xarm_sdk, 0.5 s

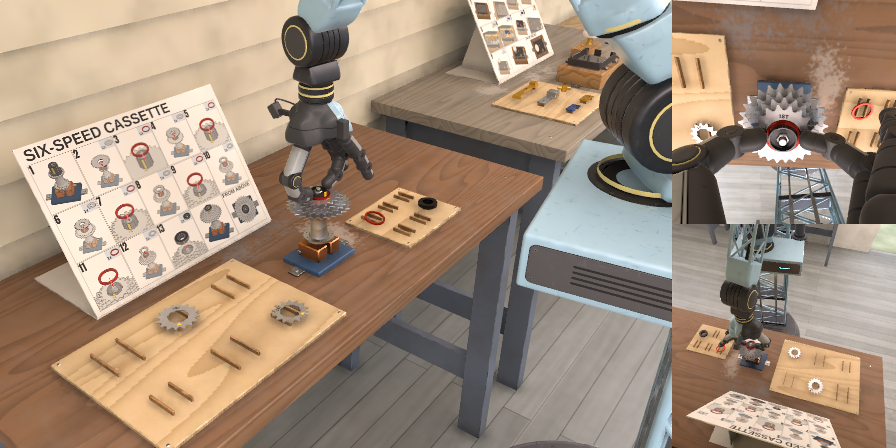R 583 50 131, 0 0 -100, -16 -99 0, 34, tips 0 -31 158, 30 114 166, 0 27 160, -30 113 166. Camera 19 995 693, 42 -76 -50, -87 -49 0
arm.set_servo_cartesian([582.5, 50.2, 130.6, 179.9, -0.1, -9.0])
arm.set_gripper_position(191)
arm.move_thumb(0.0, -30.8, 157.6)
arm.move_index(30.3, 113.9, 165.7)
arm.move_middle(0.0, 26.6, 159.5)
arm.move_ring(-30.3, 113.4, 166.1)

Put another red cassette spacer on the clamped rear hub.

arm.set_servo_cartesian([582.5, 50.2, 129.9, 179.9, 0.0, -9.0])
arm.set_gripper_position(224)
arm.move_thumb(0.0, -34.4, 157.7)
arm.move_index(30.3, 115.8, 164.9)
arm.move_middle(0.0, 30.0, 159.4)
arm.move_ring(-30.3, 116.4, 164.1)
